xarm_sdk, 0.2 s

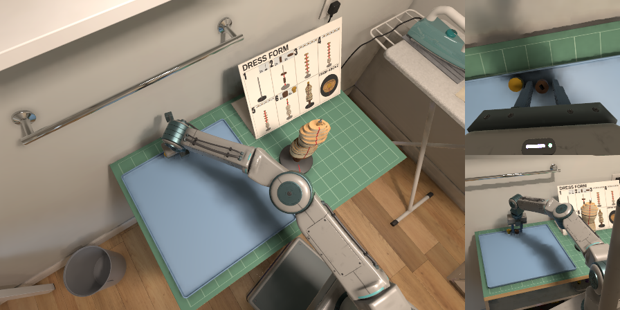R 825 -22 24, 24 -7 -97, -32 -95 -1, 39. Camera 432 135 893, 26 -29 -92, -74 -68 1
arm.set_servo_cartesian([825.3, -21.6, 23.8, -179.3, -14.7, -18.7])
arm.set_gripper_position(300)

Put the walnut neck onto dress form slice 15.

arm.set_servo_cartesian([824.8, -21.5, 21.1, -179.3, -14.7, -18.7])
